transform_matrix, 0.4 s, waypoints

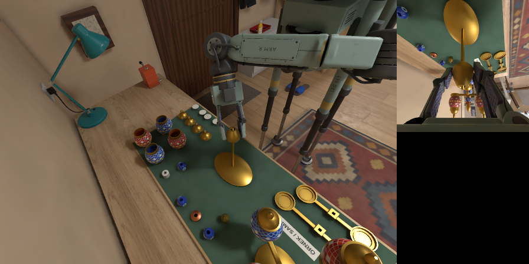R 657 59 230, 29 46 -84, -85 53 0, 44. Base. Camera 926 312 664, -34 -57 -75, -76 63 -14
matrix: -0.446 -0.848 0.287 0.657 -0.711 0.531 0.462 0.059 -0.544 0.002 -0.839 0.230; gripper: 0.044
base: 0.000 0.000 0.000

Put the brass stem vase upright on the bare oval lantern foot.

matrix: -0.446 -0.847 0.288 0.657 -0.711 0.531 0.461 0.059 -0.543 0.001 -0.840 0.120; gripper: 0.035
